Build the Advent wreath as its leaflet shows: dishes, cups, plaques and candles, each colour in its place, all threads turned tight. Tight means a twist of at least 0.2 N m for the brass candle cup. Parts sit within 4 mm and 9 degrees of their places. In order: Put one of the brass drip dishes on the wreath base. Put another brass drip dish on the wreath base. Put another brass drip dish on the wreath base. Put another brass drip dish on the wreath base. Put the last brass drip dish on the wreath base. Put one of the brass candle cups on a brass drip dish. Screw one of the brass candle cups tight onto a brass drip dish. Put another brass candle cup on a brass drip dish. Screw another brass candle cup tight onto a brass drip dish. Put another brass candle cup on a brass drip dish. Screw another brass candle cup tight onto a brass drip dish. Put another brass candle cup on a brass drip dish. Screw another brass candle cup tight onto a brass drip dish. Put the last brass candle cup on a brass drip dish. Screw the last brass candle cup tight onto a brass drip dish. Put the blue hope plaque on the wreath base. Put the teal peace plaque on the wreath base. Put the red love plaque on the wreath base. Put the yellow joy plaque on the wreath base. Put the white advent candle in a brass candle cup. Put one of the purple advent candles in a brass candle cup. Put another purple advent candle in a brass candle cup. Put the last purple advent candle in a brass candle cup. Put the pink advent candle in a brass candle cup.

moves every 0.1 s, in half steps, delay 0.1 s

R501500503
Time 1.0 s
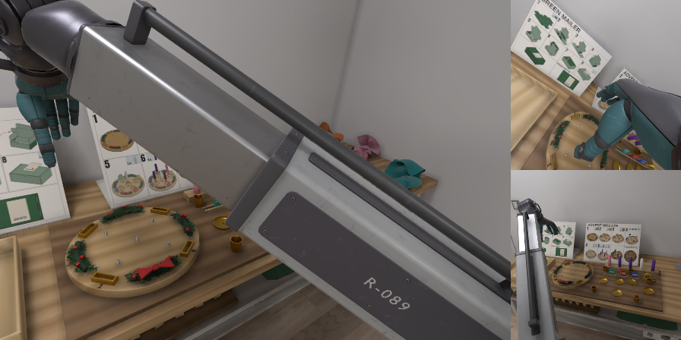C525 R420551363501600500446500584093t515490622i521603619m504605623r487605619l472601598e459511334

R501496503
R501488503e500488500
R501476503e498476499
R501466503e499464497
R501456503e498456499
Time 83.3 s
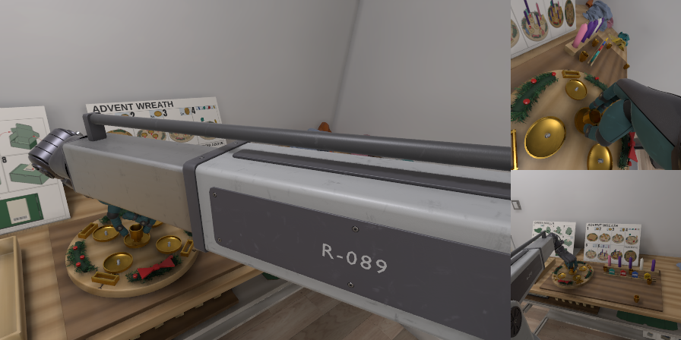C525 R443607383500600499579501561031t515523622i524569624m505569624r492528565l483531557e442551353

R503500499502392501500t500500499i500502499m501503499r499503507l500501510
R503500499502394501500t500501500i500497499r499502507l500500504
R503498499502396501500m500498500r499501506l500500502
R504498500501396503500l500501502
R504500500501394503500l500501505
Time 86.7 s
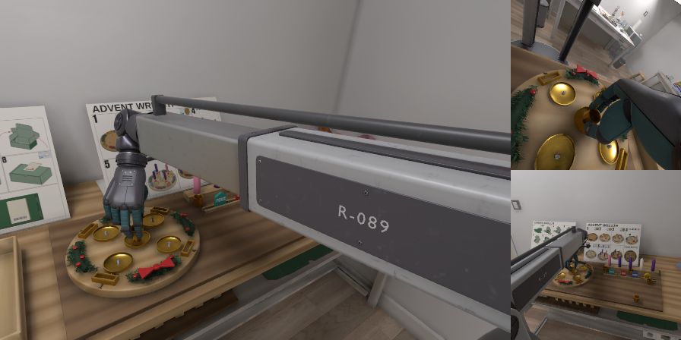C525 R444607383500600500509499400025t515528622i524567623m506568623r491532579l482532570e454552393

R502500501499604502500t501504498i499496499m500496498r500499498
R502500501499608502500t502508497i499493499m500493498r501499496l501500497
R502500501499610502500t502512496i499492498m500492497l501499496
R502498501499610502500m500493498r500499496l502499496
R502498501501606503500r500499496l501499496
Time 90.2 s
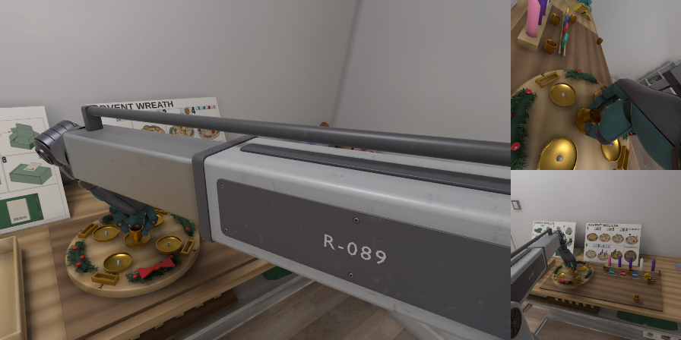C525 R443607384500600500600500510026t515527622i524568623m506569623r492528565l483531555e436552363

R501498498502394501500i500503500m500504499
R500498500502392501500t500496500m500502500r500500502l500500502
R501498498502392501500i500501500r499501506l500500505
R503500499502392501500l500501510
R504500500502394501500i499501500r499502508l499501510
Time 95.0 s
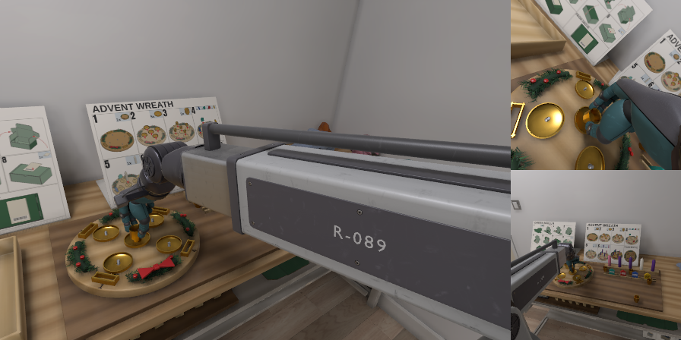C525 R444608383500600499430501571022t514530622i524566623m507567623r492529567l484531558e483551350

R497500501500602500500
R499500502501608498500
R498500503501608498500
R498500503501610498500
R498500503499610497500
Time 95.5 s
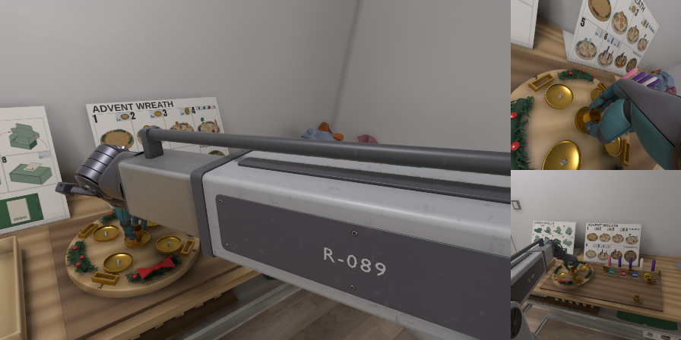C525 R443608383499600499516501599022t514530622i524566623m506567623r492528566l484531557e463551342

R498500503499610497500
R500500504498610499500
R501500503498608499500
R501500503497608498500
R501498503497586498500
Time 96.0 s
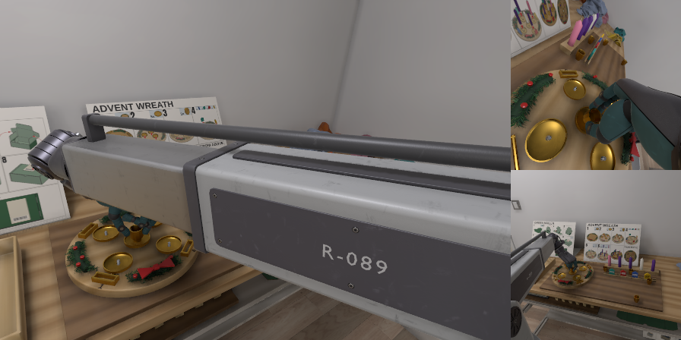C525 R443608383499600501592501538022t515530622i524566623m506567623r492528566l484531557e440552355

R501498503497544498500
R501498503498514499500
hold
hold
R501500503500498500500t501506498i499496499m500496499
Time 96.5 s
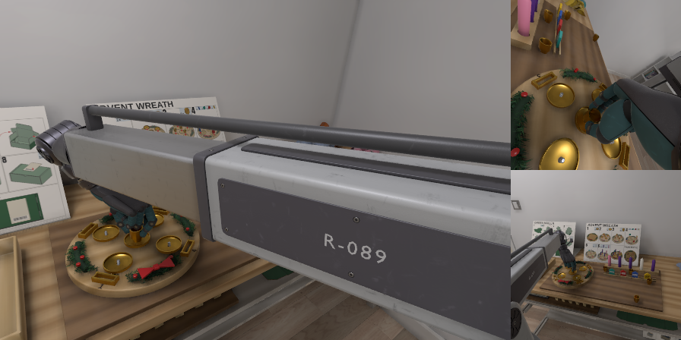C525 R443608383500600500600500499022t515530622i524566623m506567623r492528566l484531557e435552366

R501500503500496500500t500501500i500499500m500499500r500500499l500500501
R500498500500494500500t500499500i500501500m500501500r500500499l499500500
R500498500499486502500i500501500r499500500l501500500
R501500503500450500500t500499500i500501500m500501500r499500500l501500500
R502500501500414500500t500499500i500501500m500501500r501500500
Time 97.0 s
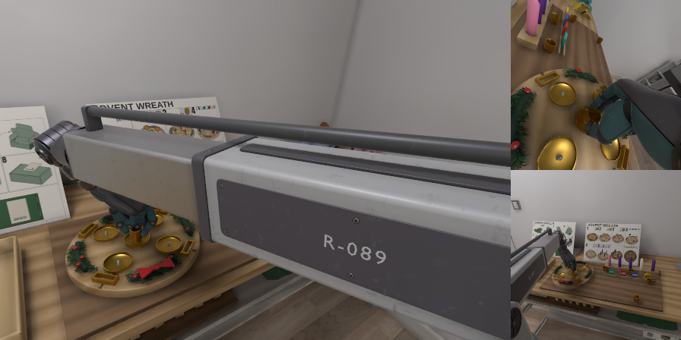C525 R443607383500600500600500510025t515528622i524568623m506569623r491528566l483531556e436552364

R501500498500396500500t500495500i500504500m500504500r501500500
R501498498502394501500t500494500i500504500m500505500r500500503l500499505
R501498498502392501500t500496500m500503500r500500505l499500508
R501500498502392501500r499502508l499500506
R503500499502392501500l499502509
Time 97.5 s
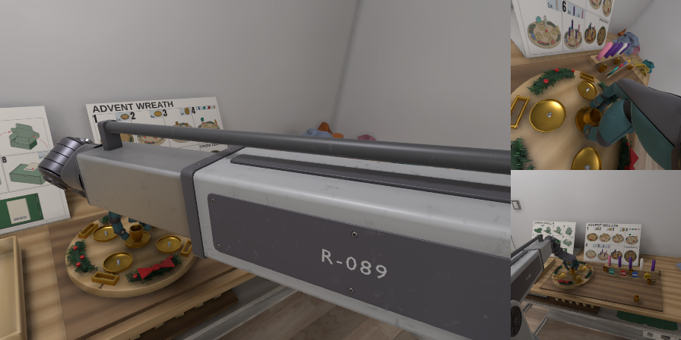C525 R443607383500600499549501587035t515523622i524572623m506573623r492528571l483530562e451551346

R503500499502392501500r499502505
R504498500502394501500r500501503l500501503
R503498502502394501500r500501502l500501502
R503498502501400503500l500501502
R504498505501404503500
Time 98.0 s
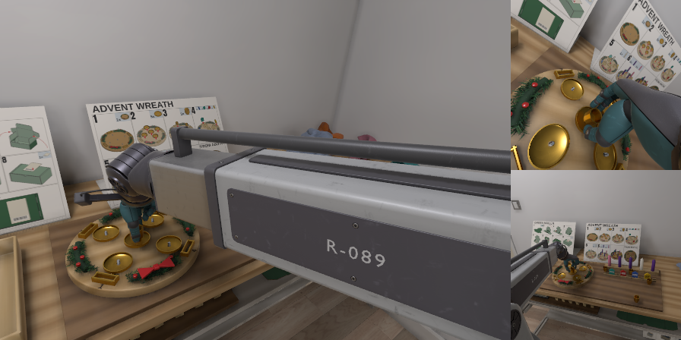C525 R443608382502600499454501589035t515523622i524573623m506573623r491531577l482532568e475551344

R504500505501406503500
R504500505501408503500l500500501
R502500504499404502500
R502498504499400502500l500500501
R501498505497394501500
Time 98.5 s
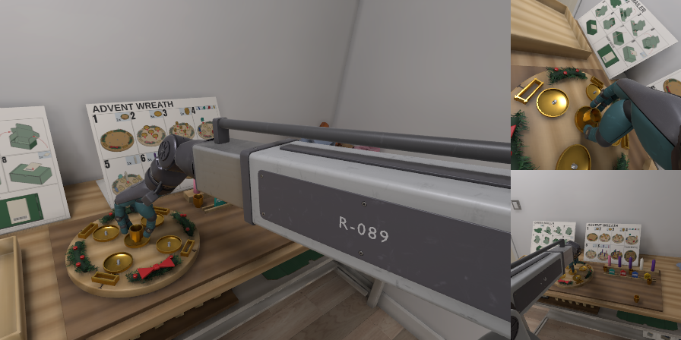C525 R444608382502600501402501520035t515523622i524573623m506573623r491532578l482532570e487551360

R500498504497394501500
R500500504497394501500
R501500503497392501500
R502500504498394499500
R500498504498392499500
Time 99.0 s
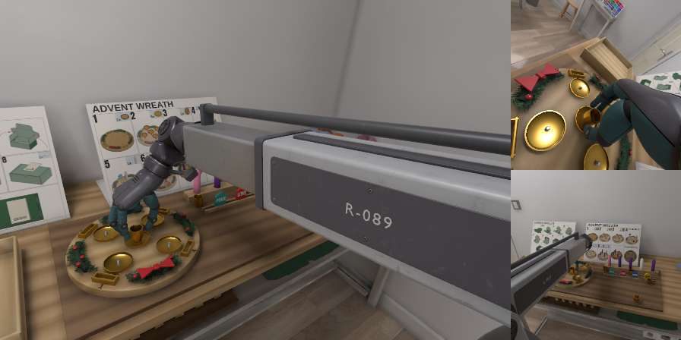C525 R444608383500600501429501429035t515523622i524573623m506573623r491532578l482532570e478552384

R498498503497392498500
R498498503498392496500
R501498503499412497500
R499498502498456499500
hold
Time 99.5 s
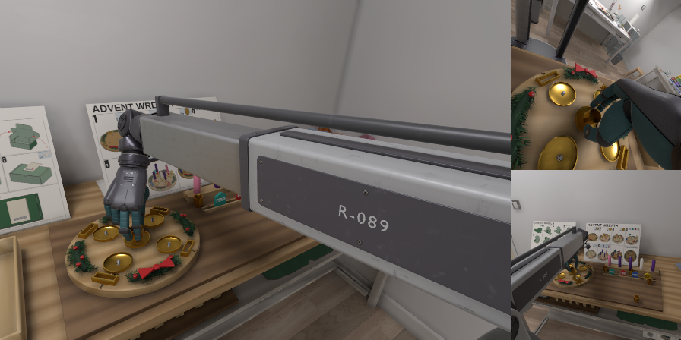C525 R444607383499600501509501400035t515523622i524573623m506573623r491532578l482532570e456552393

R502500501
hold
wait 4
R501500503500498500500t500504500i500494500m501495500
Rt500506500i500493500m501493500
Ri500492500
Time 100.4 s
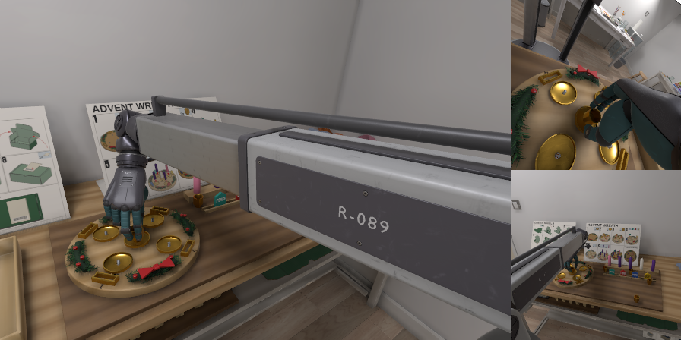C525 R444607383500600500512500401031t515524622i524570623m506571624r491532578l482532570e454552393

R502500501500508500500t500505500m500498500
R502500501500546500500t500505500i499498500m500499499
R503500502500584500500t501503499i499495499m500495498
R503500502499604502500t501507498i499493499m500493498r500499497l501500499
R502498501499608502500t502511496i499490498m499491497r500499496l502499496
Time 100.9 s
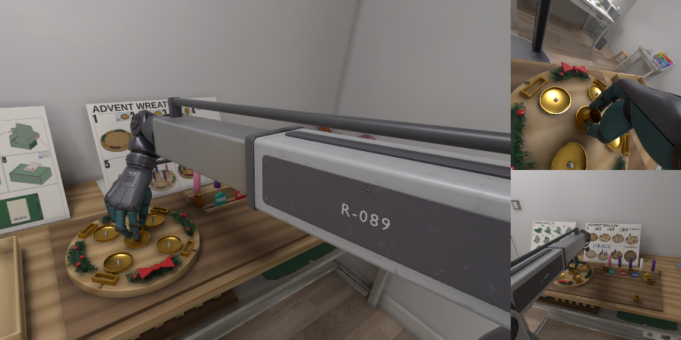C525 R444608383501600500470500405023t514529622i524566623m507568623r491532578l482532570e462552393

R502498501499608502500r500499496
R502498501501608503500r500499496l502499496
R502498501501608503500t502512496i498493498m500493498r500499496l501499496
R502498501501610503500r500499496l501499496
R502498501502608501500r500499496l501499496
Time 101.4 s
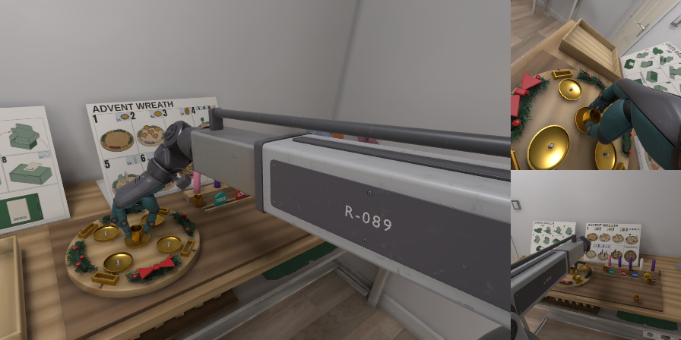C525 R444608383501600499403500475022t514529622i525565623m506567623r492530573l483531563e483552378

R500498500502608501500i498492499r500499496l501500497
R500498500502600501500t502511497r500499496l501500497
R500498500502596501500r500499496
R500500500502594501500
R500500500502592501500r500500496l500501499
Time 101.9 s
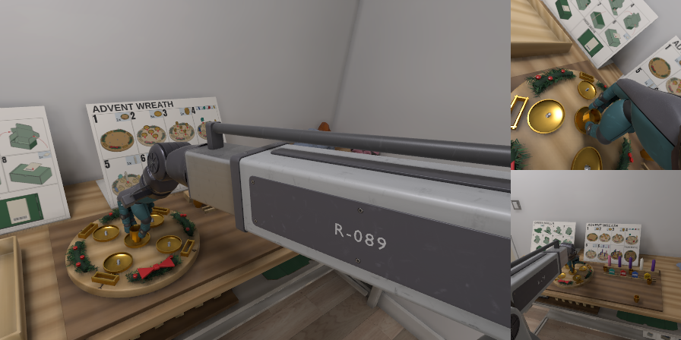C525 R443608383500600499424501564022t515529622i524565623m506567623r492528568l484530558e485551354

R500500500500596500500
R499500502501602498500
R499500502501608498500
R499500502501608498500r500500497
R499500502499608497500
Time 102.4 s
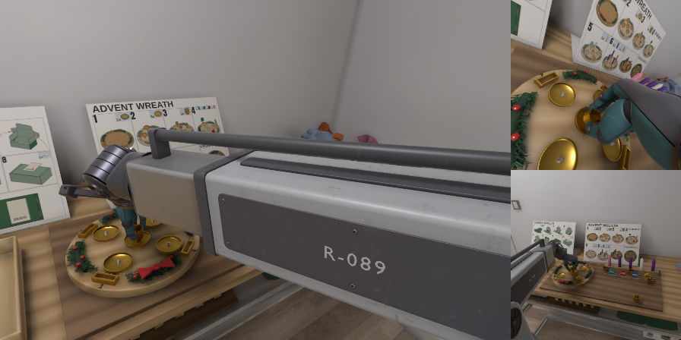C525 R443608383499600499507501600022t514529622i524565623m506567623r492529566l483531557e468551342

R499500502499608497500
R499500502499610497500
R501500503498608499500
R501500503498608499500
R501500503497610498500
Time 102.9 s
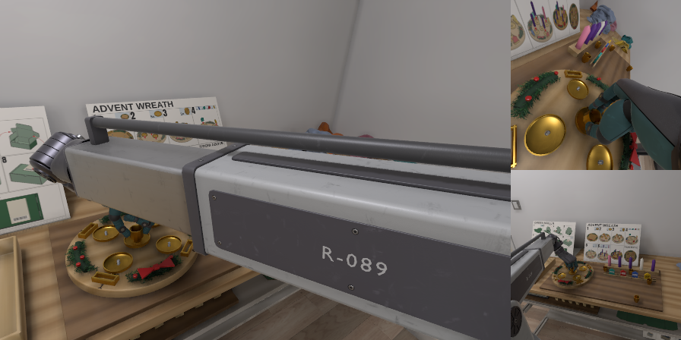C525 R443608383499600501588501548022t514529622i524565623m506566623r492528565l483531557e444552351

R499498502497588498500
R499498502498546499500
hold
hold
Rt502510497i499494499m500495499
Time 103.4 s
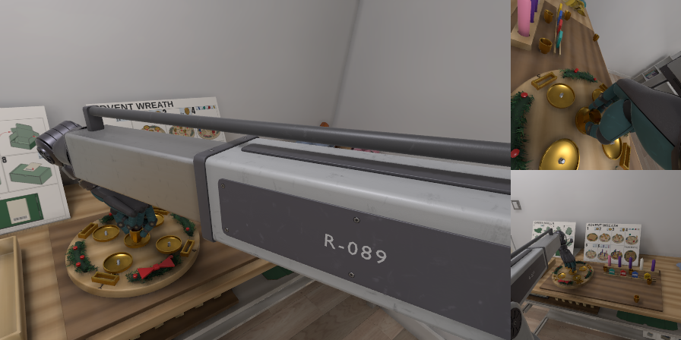C525 R443608383500600501600500500022t514529622i524565623m506566623r492528565l483531557e436552365

R499500502497496501500t501504499i500498500m500498500r500500499l501500500
R499500502497492501500t500499500i500501500m500501500r500501500l499500500
R499498502500484500500r499500500l500500501
R499500502500450500500t500499500i499500500r499500500l500500501
R501500503500414500500t500499500i499500500m500500499r500499500l501500500
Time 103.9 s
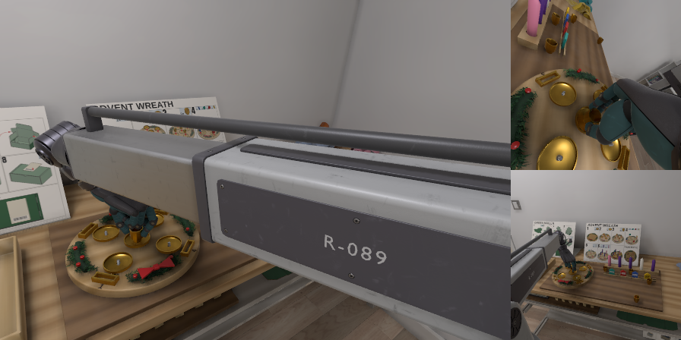C525 R443608383500600500599500510025t514528622i524567623m506569624r492529565l483531557e436552364

R500498500500396500500t500497500i500502500m500502499
R501498498502394501500t500494500i500508499m500506499r500500503l500500502
R503498499502394501500i500507500m500506500l500500508
R503500499502392501500t501497500m500502500r499502507l500500506
R503500499502392501500t501500500i500500499m500499500r500502506l500501509
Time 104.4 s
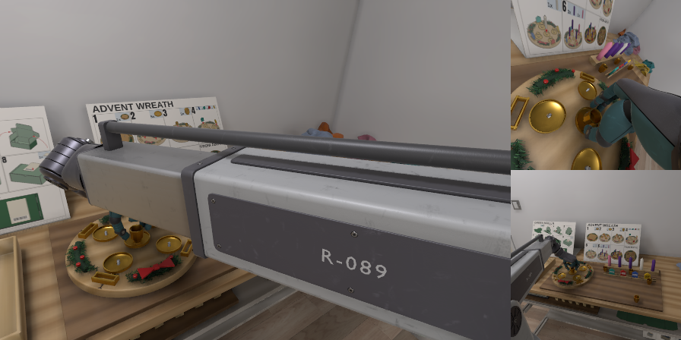C525 R443608383500600499549501587037t514522622i524574624m506574623r492528569l483531561e451552346

R504498500502392501500r500501504
R503498502502392501500r500501503l500501506
R503498502503394502500r500501503
R503498502502400504500r500501503
R505500503501404503500l500501502
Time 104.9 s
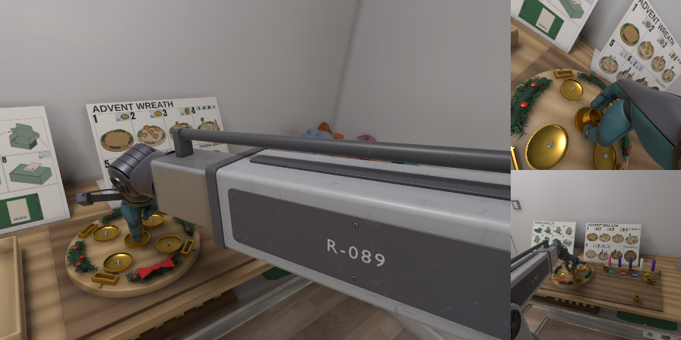C525 R443608383501600500454501589035t515523622i524573623m506573623r492531577l482531569e476551344

R504500505499406502500l500501502
R503500507499406502500
R501498505499404502500
R502498504499400502500
R502500504499394502500
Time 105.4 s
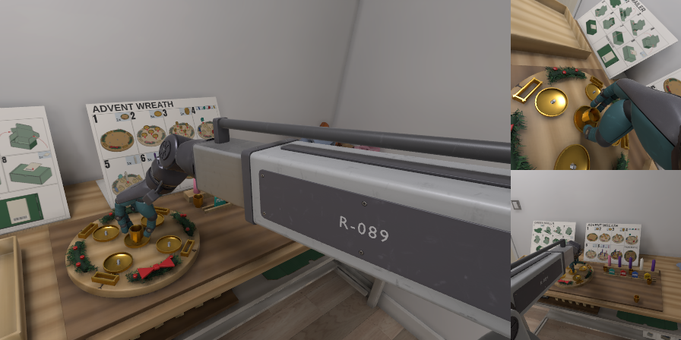C525 R444608383501600500402501520035t515523622i524573623m506573623r492531578l482532570e487551361

R500500504499392502500
R500498504497412501500
R500498504497452501500
hold
hold
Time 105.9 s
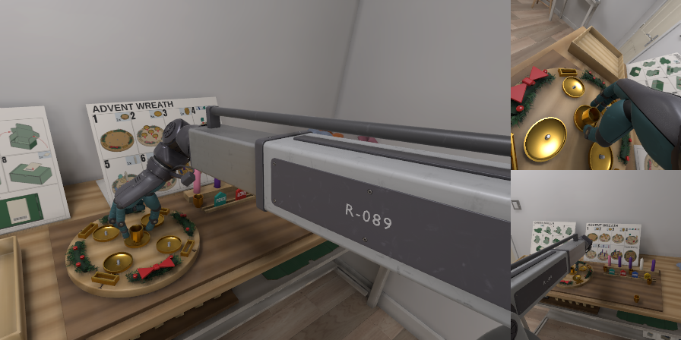C525 R444608384500600501412500452035t515523622i524573623m506573623r492531578l482532570e482552381

hold
hold
hold
hold
hold
R500500500
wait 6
R501500498t500504500i500497500m500497500
Rt500507500i500494500m500493500
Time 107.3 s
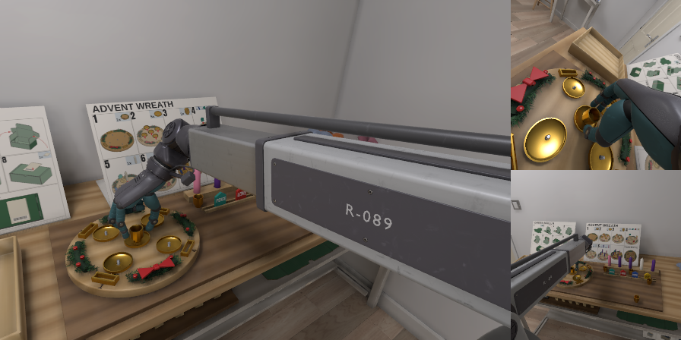C525 R444608383500600500412500453035t515523622i524573623m506573623r492531578l482532570e482552381

Rt500505500i500491500m500490500
Rt500505500i500495500m500495500
R502500501t500501500i500499500m500499500
Rt501516495i499493499m500493497r500499498l501500499
Rt503530486i498485496m499485493r500499496l501499496
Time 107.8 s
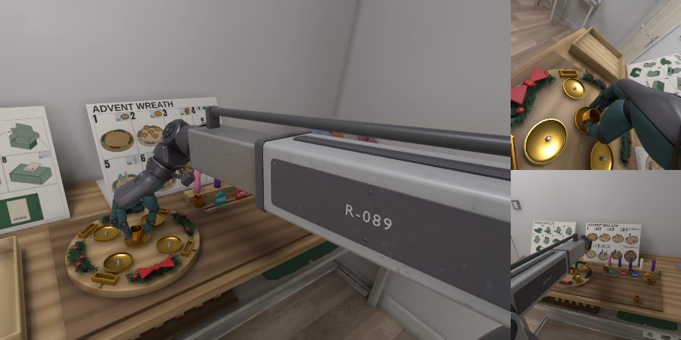C525 R444608383500600500412500453024t515528622i524567623m506567623r492531578l482532570e482552381

Rt505539479i497479493m499479490
Rt506537480r500499496l502499496
Rt506538480i496479493m500478490r500499496l502500496
R500498500500504500500t506537480r500499496l501500496
R500500500500522500500t506536481m499479491r500499496l501499496
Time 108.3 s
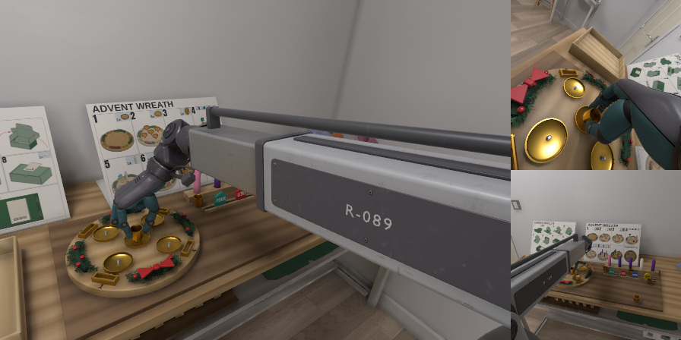C525 R444608383500600500412500453020t515530622i524566623m507566623r492530573l484531564e482552381

R502502501500542500500t505533484i498482495m497481492r500499496l500499496
R503504499500552500500t504530486i498484496m498483493r500499496l500500496
R500504500500556500500t503527488i498485496m500485494r500499496
R500504500500556500500t503525489i498486496m500486494r500499496
R500504500500556500500t504523491i498487497m499487495r500500496l500500499
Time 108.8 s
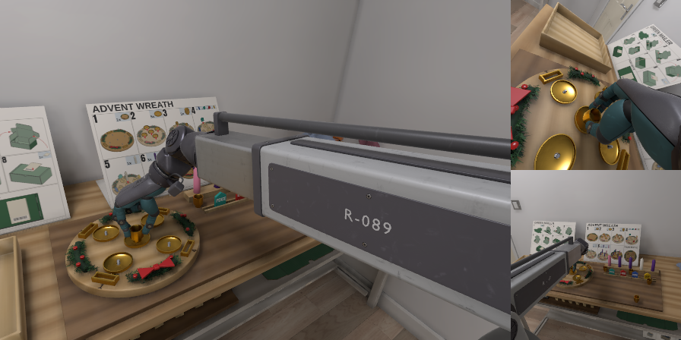C525 R444608383500600500400500493020t515530622i524565623m506566623r492528567l483531558e486552372

R500502500500554500500t504522491i498488497
R502502501500554500500t504523491m500486495
R500504500500556500500t504527489i497485496m500485494r500501498
R500504500500556500500t505529487i497484495m500483493
R500504500500554500500
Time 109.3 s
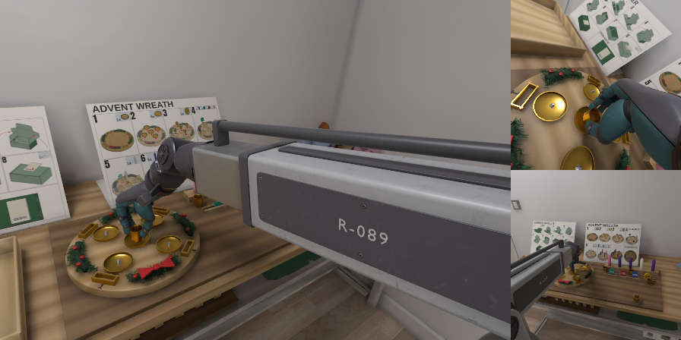C525 R444608383500600499410500543020t514530622i524565623m505566623r492529565l483531557e487552359

R500504500500554500500t506530486r499500498
R500504500500556500500t506531486i497483495m500482492
R500504500501556498500t507532485m500481492
R500506500501556498500t507533484i497482495m500480491
R500506500500556500500t508532484m499480491
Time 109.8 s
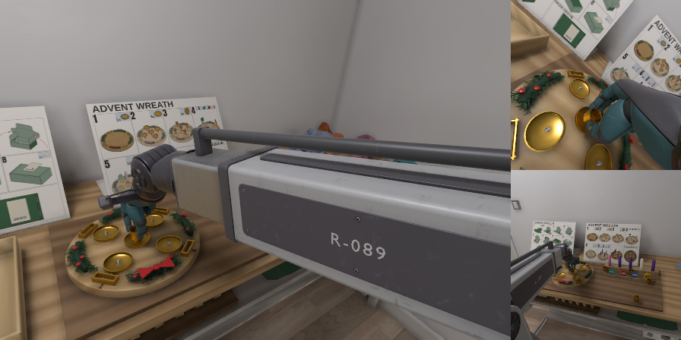C525 R443608382500600500442500581020t512530621i524565623m506567623r492529564l483531557e482551348

R502504501498556499500t510532485i497483495
R502504501498556499500t512530486i497484495
R502506501499556497500
R502506501499554497500t513528488i497486496m499482493
R504504500498542499500t513526489i497488497
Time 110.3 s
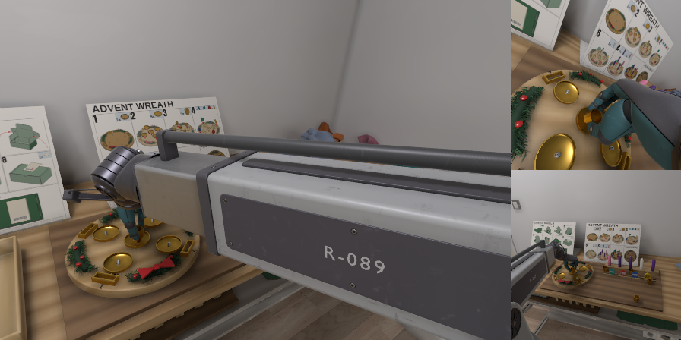C525 R443608382500600500489500599020t512531621i525563622m506568623r492529564l483531557e471552342

R506504501498528499500m500481492
R504504500499522497500t511525489
R502504501499522497500t511524490
R502504501498522499500t511523491m499482493
R501500503500500500500t511525490i496486496m498481492
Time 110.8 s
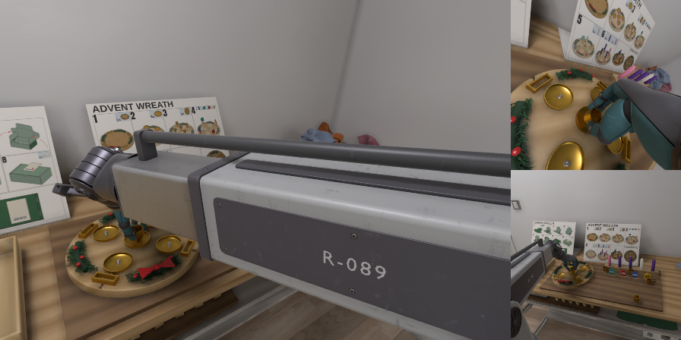C525 R443608383500600500513500599020t512531621i525564623m507568623r492529564l483531557e464552341

hold
Rt512526489
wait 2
Rt512525490m500483493
R502500501498494499500t506512496i498494498m500492497r500500499
R502500501498486499500t500499500i500501500m500501500r500499500
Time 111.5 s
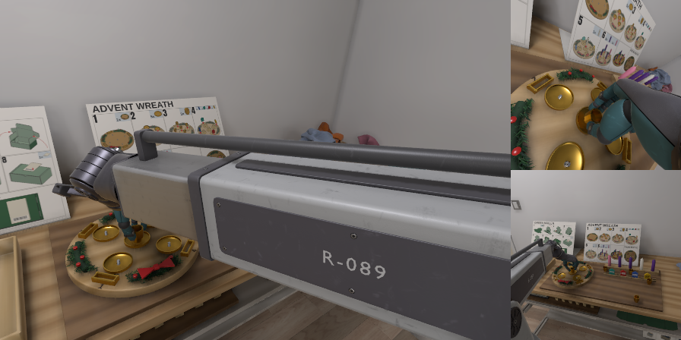C525 R443608383500600500509500600020t513531621i524564623m505567623r492529564l483531557e464552341

R502500501498486499500r499500500
R502500501500488500500t500499500r500500499
R502494501500494500500i499500500m500500499r500500499
R502486501500502500500t500499500i500501500m500501500
R502478501500508500500t500494500i500505500m500505500r500500501l500500501
